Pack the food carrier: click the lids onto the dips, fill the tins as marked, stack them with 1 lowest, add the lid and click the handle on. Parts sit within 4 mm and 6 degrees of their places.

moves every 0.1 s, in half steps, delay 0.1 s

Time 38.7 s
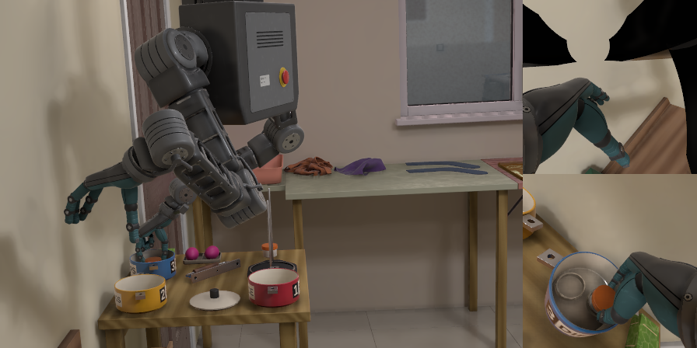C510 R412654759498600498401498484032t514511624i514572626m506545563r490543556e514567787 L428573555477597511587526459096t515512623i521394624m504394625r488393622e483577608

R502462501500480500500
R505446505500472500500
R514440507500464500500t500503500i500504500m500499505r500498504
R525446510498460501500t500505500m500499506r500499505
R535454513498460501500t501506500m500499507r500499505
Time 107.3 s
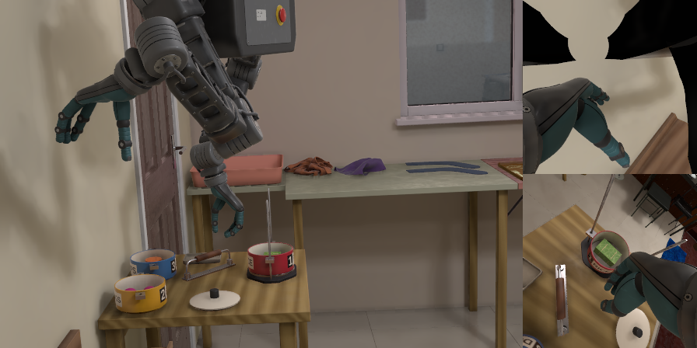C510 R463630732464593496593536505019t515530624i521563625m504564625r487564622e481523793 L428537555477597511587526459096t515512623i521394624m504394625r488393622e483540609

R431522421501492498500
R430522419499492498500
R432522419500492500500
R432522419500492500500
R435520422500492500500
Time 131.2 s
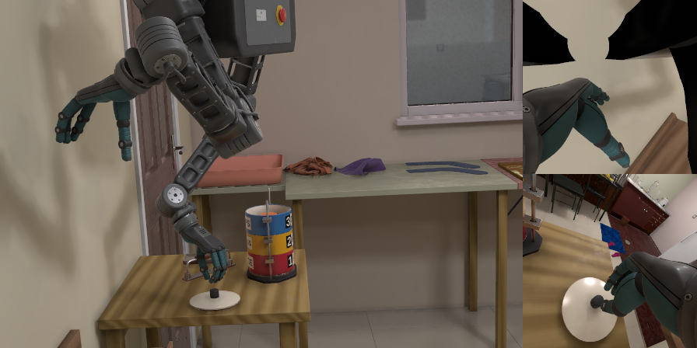C510 R462648690501600499584499445018t515530624i521563625m504563625r487563621e480544756 L428537555477597511587526459096t515512623i521394624m504394625r488393622e483540608

hold
hold
hold
hold
R499512498t500490500i500510500m500510500r500510500
R499524498
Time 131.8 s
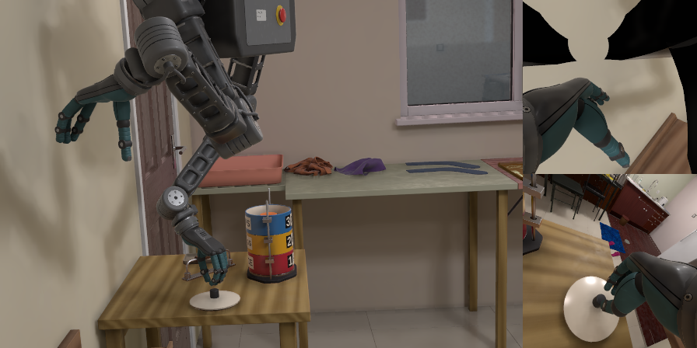C510 R462649690500600499584499445022t515528624i521565625m504565625r487566621e480544756 L428537555477597511587526459096t515512623i521394624m504394625r488393622e483540608

R501530498m500508500r500508500
R501530502
R500528500
R500522500
R500512500
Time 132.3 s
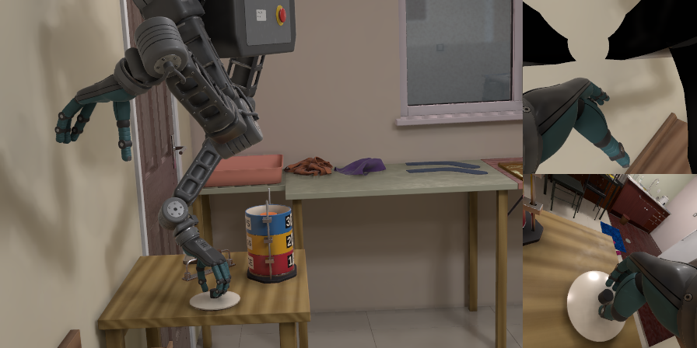C510 R463656690500600499584499446038t515520624i521573625m504573625r487574621e479545749 L428537555477597511587526459096t515512623i521394624m504394625r488393622e483540608

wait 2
R499500498
hold
Rt500505500i500496500m500495500r500495500
hold
Rt500505500i500496500m500495500r500495500
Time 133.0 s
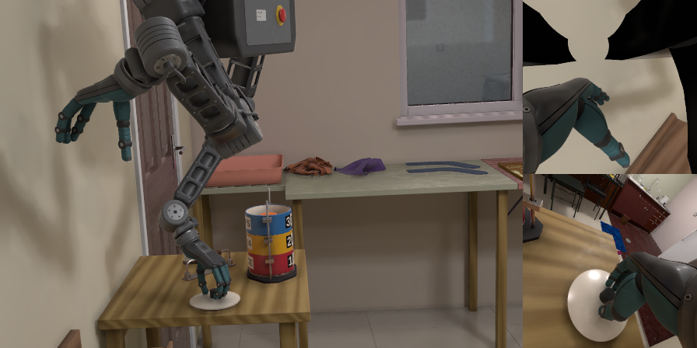C510 R463657690500600499584499445033t515523624i521571625m504570625r487571621e479545748 L428537555477597511587526459096t515512623i521394624m504394625r488393622e483540608

Rt500504500i500496500m500495500r500495500
Rt500504500i500496500m500495500r500495500
Rt500504500i500496500m500495500r500495500
Rt500504500i500496500m500495500r500495500
Rt500504500i500496500m500495500r500495500
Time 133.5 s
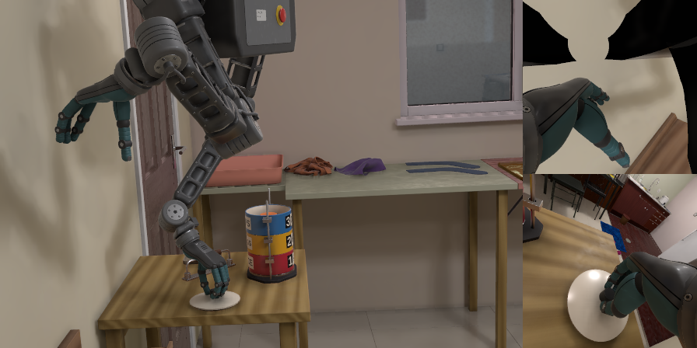C510 R463657690500600499584499445020t515529624i521565625m504563625r487563621e479545748 L428537555477597511587526459096t515512623i521394624m504394625r488393622e483540608

Rt500499500i500501500m500495500r500495500
Rt500504499i500498500m500499500
Rt501514496i499493498m500498498
Rt502518495i499491498m500497498
Ri499492497
R500496500i500490497m501495498r500499500
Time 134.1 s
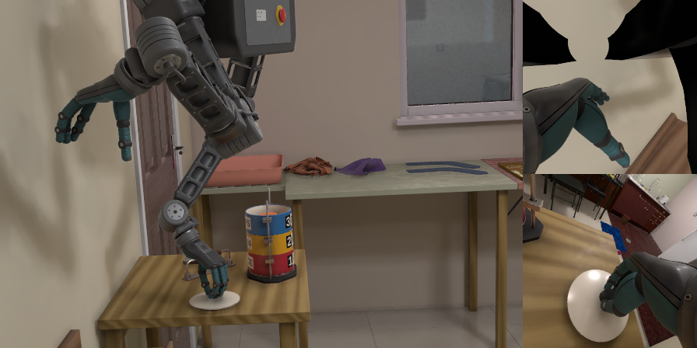C510 R463657690500600499584499445016t515531624i521564626m503561625r487558621e479545748 L428537555477597511587526459096t515512623i521394624m504394625r488393622e483540608

R501490502m501494498
R504480507t501516495i500489497
R509466516e507492550
R515444531t501517495e513486577
R520424542t502519493i499488496m500494497
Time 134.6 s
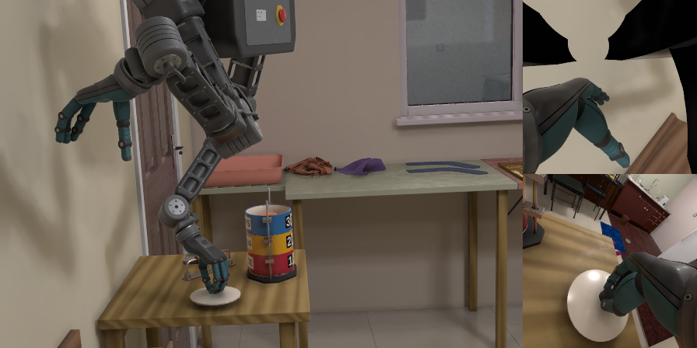C510 R464651692500600499584499446016t515531624i522564625m504560625r487557621e481543759 L428537555477597511587526459096t515512623i521394624m504394625r488393622e483540608

R523414548t502521493i499487496m500493497
R525408547t502521492i499486495
R525406547
R526406549
R525406547
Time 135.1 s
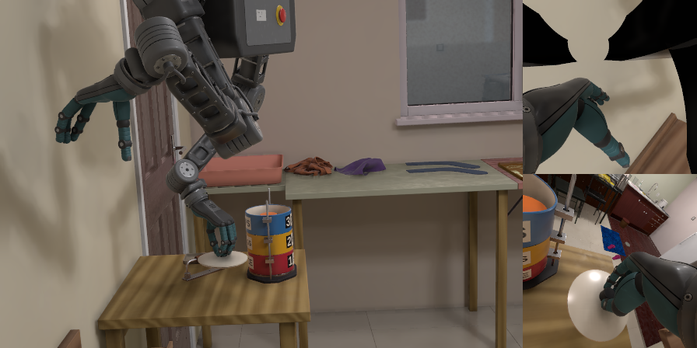C510 R470628705500600499584499445015t515533624i522564626m503560625r487557621e489534782 L428537555477597511587526459096t515512623i521394624m504394625r488393622e483541608

R524408549
R523414556
R523422568
R518442582
R516462595
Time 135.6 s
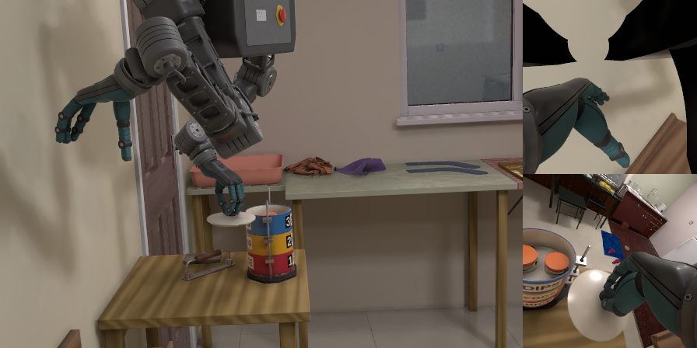C510 R476605721500600499584499445014t515533624i522564626m503560625r487557621e500520800 L428537555477597511587526459096t515512623i521394624m504394625r488393622e483540608

R517482601
R527494598
R553500575
R581500546
R596502519
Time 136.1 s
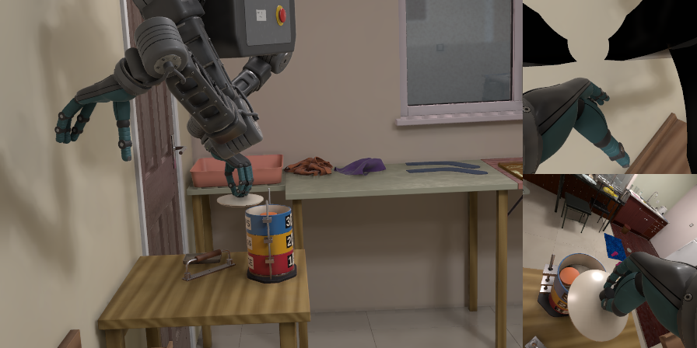C510 R485602744500600499584499445014t515533624i522564625m503560625r487557621e514505809 L428537555477597511587526459096t515512623i521394624m504394625r488393622e483541608

R590506503
R561516496t503520493i498485495m501493497
R531524498
R508518500
hold
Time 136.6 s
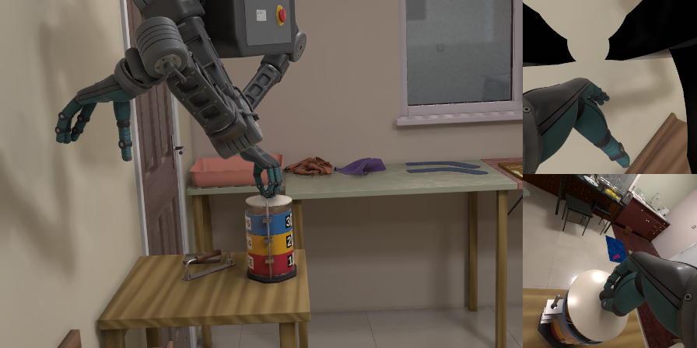C510 R501606745500600499584499445015t515532624i522564626m504560625r487557621e521502809 L428537555477597511587526459096t515512623i521394624m504394625r488393622e483541608

hold
R500498500
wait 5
R496510501499500496500
R492520500498500494500
R490524501
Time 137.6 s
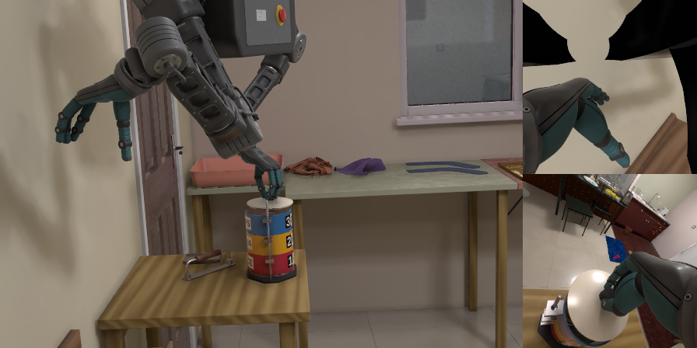C510 R501607745502600498584498446015t515532624i521564626m504560625r487557621e519504809 L428537555477597511587526459096t515512623i521394624m504394625r488393622e483541608

R496522501
hold
R502504499
hold
R500500500
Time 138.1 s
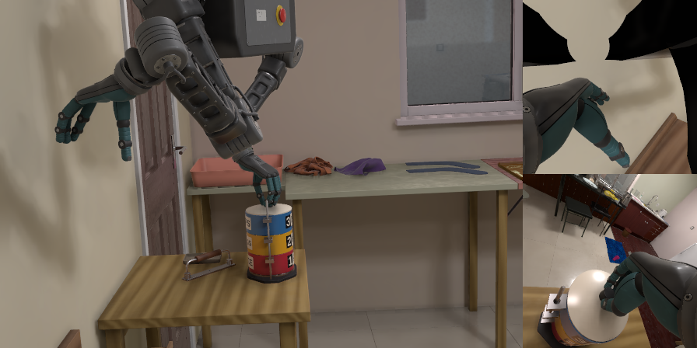C510 R500611745503600498584497446016t515531624i522564626m504560625r487557621e518506808 L428537555477597511587526459096t515512623i521394624m504394625r488393622e483541608

Rt502515495i499489496m501495498
Rt501505499i500496499m500498499
R500498500t500499500i500501500m500501500r500501500
Rt500497500i500503500m500503500r500504500
Rt500495500i500505500m500505500r500506500
Rt500490500i499510500m500512500r500513500
Rt500492500i499506500r500513500
Ri500502500m500506500
Rt500499500i500499500
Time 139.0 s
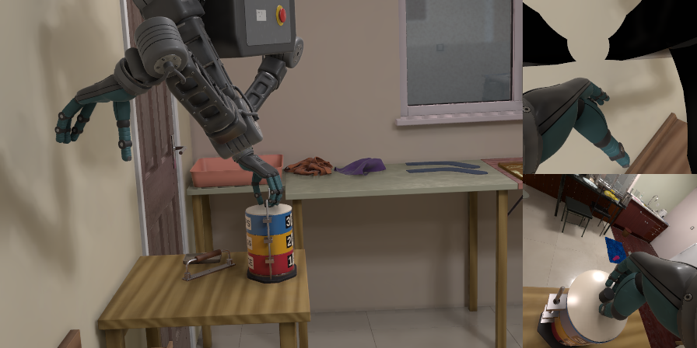C510 R500611745503600498584497446037t515521624i521574626m504572625r487571621e518506808 L428537555477597511587526459096t515512623i521394624m504394625r488393622e483541608

hold
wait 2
R500498500
R500484500
R498466501500502500500
R486444502
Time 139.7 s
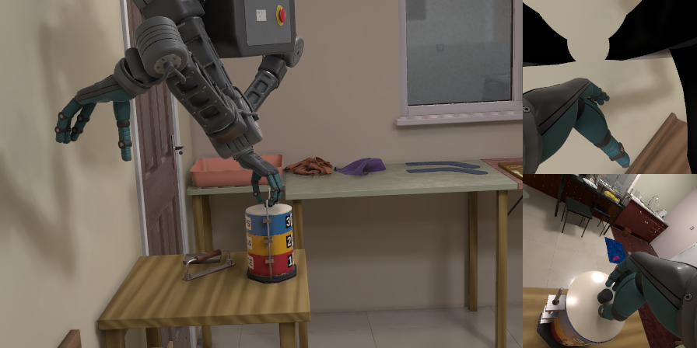C510 R500607745503600498584497445037t515521624i521573626m504573625r487573621e519504809 L428537555477597511587526459096t515512623i521394624m504394625r488393622e483541608

R469436502500502500500
R442466501500504500500e472498505
R418510502
R407540502500502500500
R412552505500502500500
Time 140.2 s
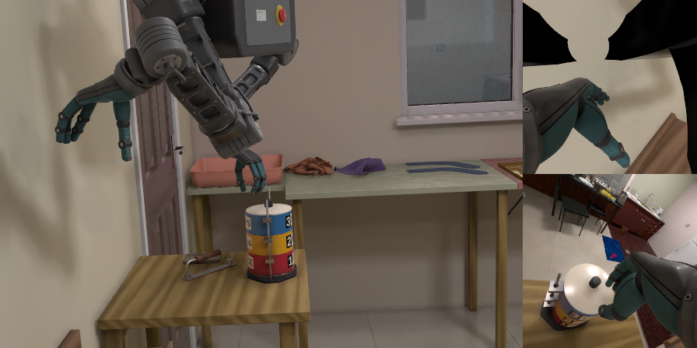C510 R484603745503600498582497443037t515521624i521573626m504573625r487573621e511506809 L428537555477597511587526459096t515512623i521394624m504394625r488393622e483541608

R414558511501504502500
R415560515
R418560520501502502500
R424562525502502501500
R434572524
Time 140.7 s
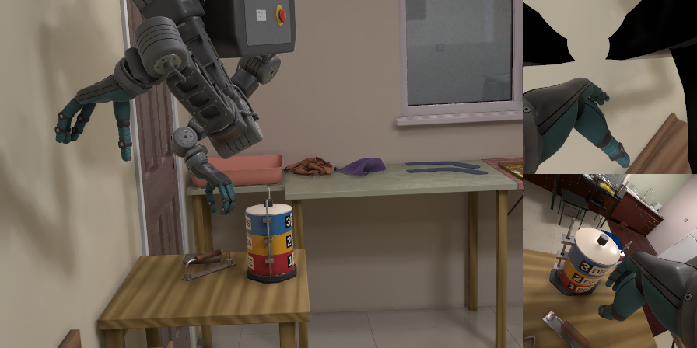C510 R463619750502600499581498441037t515521624i521573626m504573625r487573621e496518801 L428537555477597511587526459096t515512623i521394624m504394625r488393622e483540608

R447582519501502502500
R470588510501504502500
R485584506
R497566503
R498542501
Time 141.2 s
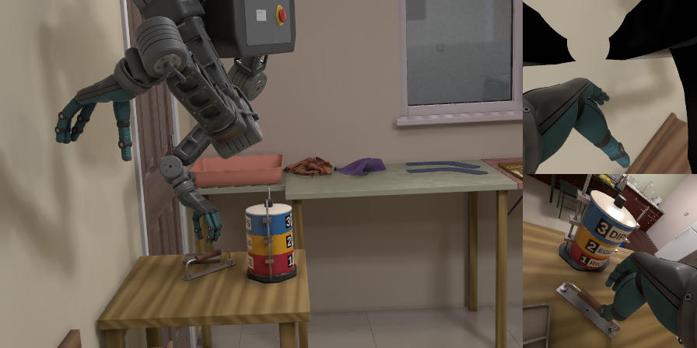C510 R455640753502600499580498439037t515521624i521573626m504573625r487573621e487528790 L428537555477597511587526459096t515512623i521394624m504394625r488393622e483541608

R500520500
hold
hold
R501500502
R501502502t500501500i500499500r500497500
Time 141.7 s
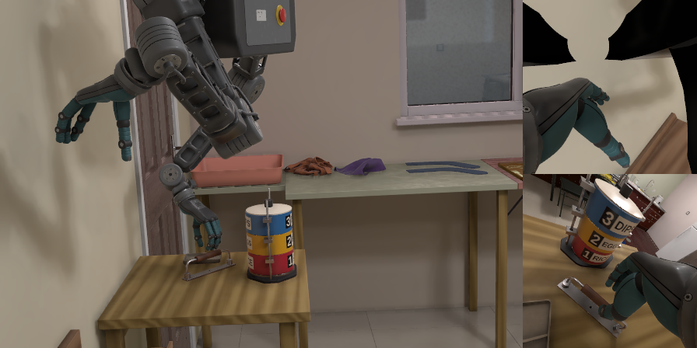C510 R455643753501600500580499440037t515521624i521573626m504573625r487573621e486530788 L428537555477597511587526459096t515512623i521394624m504394625r488393622e483540608

R500510500500502500500t500509499i500494499m500498500
R500520500t500503500i500497500m500497500
R502528499t501511498i500493499m500496499e488508485
R500528500t500498500i500501500m501500500
R498524501m500500501
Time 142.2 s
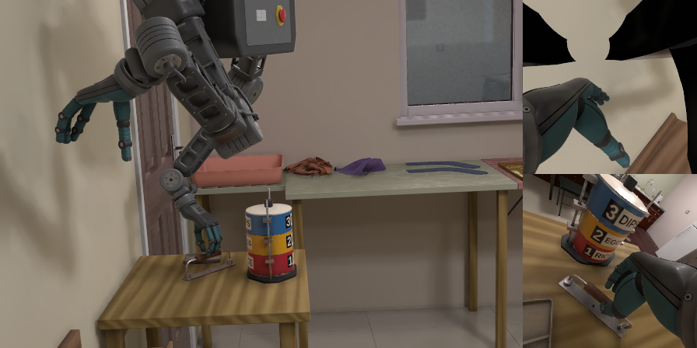C510 R455648753501600500579499439023t516530623i521566625m504569625r487570621e484532785 L428537555477597511587526459096t515512623i521394624m504394625r488393622e483541608

R500520500t499495501
R502512499m500499500
R500504500
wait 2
Rt500505500i500496500m500495500r500495500
hold
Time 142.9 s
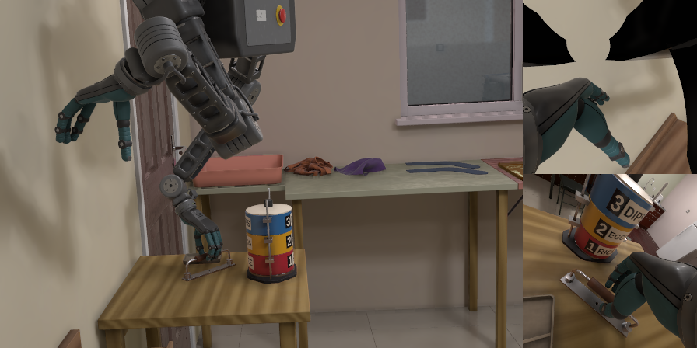C510 R455651753501600500579499439030t515525624i521570625m504569625r487570621e483533782 L428537555477597511587526459096t515512623i521394624m504394625r488393622e483541608

Ri500496500m500495500r500495500
Rt500504500i500496500m500495500r500495500
Ri500496500m500495500r500495500
Rt500504500i500496500m500495500r500495500
Rt500499500i500495500m500495500r500495500
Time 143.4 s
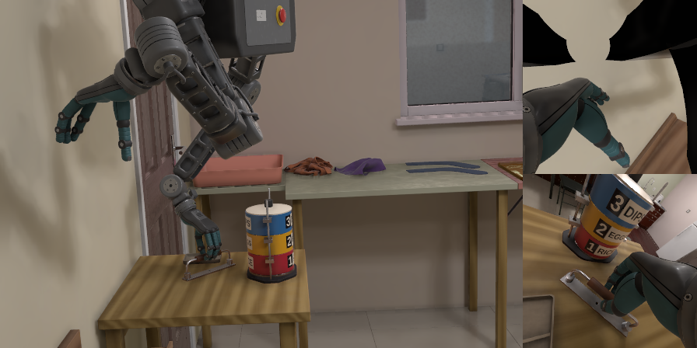C510 R455651753501600500579499439016t515530624i521563625m504560625r487561622e483533782 L428537555477597511587526459096t515512623i521394624m504394625r488393622e483541608

Rt500501500i500499500m500499500r500495500
Rt500507498i500498499m500499499
Rt501514496i500496498m500499498
Rt501516495i499493498m500497498
R500498500t501514496m500496498r501497499
